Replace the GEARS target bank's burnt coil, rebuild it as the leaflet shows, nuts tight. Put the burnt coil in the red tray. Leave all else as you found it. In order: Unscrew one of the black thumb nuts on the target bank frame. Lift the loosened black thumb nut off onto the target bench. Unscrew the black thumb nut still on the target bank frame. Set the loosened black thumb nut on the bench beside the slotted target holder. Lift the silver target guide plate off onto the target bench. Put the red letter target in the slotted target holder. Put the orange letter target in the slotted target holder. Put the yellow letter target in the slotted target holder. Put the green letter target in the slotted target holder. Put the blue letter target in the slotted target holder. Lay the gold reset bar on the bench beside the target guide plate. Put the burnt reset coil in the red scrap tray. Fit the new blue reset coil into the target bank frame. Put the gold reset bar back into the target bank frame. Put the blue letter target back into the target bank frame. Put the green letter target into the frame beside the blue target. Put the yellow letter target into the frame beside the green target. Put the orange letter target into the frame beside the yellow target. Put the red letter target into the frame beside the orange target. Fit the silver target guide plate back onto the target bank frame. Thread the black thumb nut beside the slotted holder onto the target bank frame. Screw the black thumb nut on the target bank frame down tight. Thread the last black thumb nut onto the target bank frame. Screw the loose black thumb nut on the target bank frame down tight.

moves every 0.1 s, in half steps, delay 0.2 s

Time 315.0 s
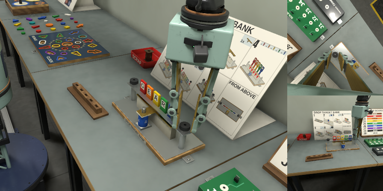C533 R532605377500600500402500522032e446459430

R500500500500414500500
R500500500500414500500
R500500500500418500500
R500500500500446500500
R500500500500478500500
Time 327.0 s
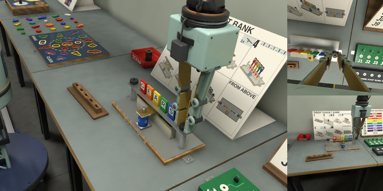C533 R532605376500600500544500410025e446459430

R498500501501586502500
R500500500501584502500
R501500502500562500500
hold
hold
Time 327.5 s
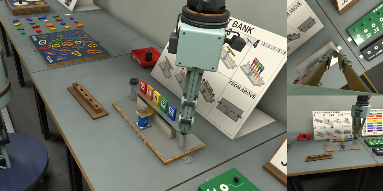C533 R532605376500600500471500404025e447459430

hold
R499500502501502502510
R499500502501500502508
hold
hold
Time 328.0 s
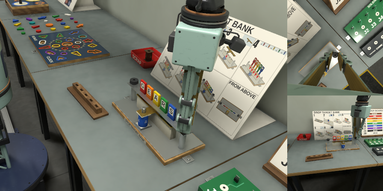C533 R532605377500600500465500406032e446459430

R499488498
R499462498
R491440497500500500540
R466440492500500500540
R438448483502500499540
